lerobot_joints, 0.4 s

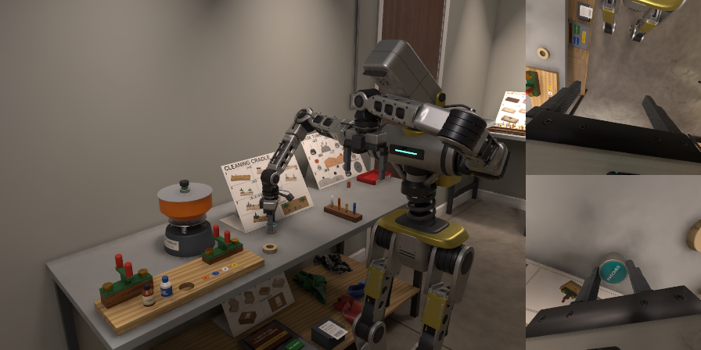R joints 57 103 -102 105 85 -46 54, 211 -526 34, 0 0 -100, 78 63 0, 46. L joints 117 8 -79 105 -61 96 -79, 276 -37 391, 0 0 -100, 0 100 0, 110. Torso joints 470. Base. Camera 1273 657 773, -62 -72 -31, -75 66 -3
{"right_j1.pos": 57.3, "right_j2.pos": 103.0, "right_j3.pos": -102.4, "right_j4.pos": 105.0, "right_j5.pos": 84.8, "right_j6.pos": -45.5, "right_j7.pos": 54.2, "right_grip.pos": 42, "left_j1.pos": 116.6, "left_j2.pos": 8.5, "left_j3.pos": -79.4, "left_j4.pos": 105.5, "left_j5.pos": -60.6, "left_j6.pos": 95.8, "left_j7.pos": -78.8, "left_grip.pos": 100, "t1.pos": 470.3, "forward.pos": 0.0, "left.pos": 0.0, "turn_left.pos": 0.0}

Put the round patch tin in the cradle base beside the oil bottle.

{"right_j1.pos": 58.8, "right_j2.pos": 107.4, "right_j3.pos": -96.1, "right_j4.pos": 109.4, "right_j5.pos": 86.4, "right_j6.pos": -53.3, "right_j7.pos": 53.6, "right_grip.pos": 33, "left_j1.pos": 116.6, "left_j2.pos": 8.5, "left_j3.pos": -79.4, "left_j4.pos": 105.5, "left_j5.pos": -60.6, "left_j6.pos": 95.8, "left_j7.pos": -78.9, "left_grip.pos": 100, "t1.pos": 470.3, "forward.pos": 0.1, "left.pos": 0.0, "turn_left.pos": 0.0}
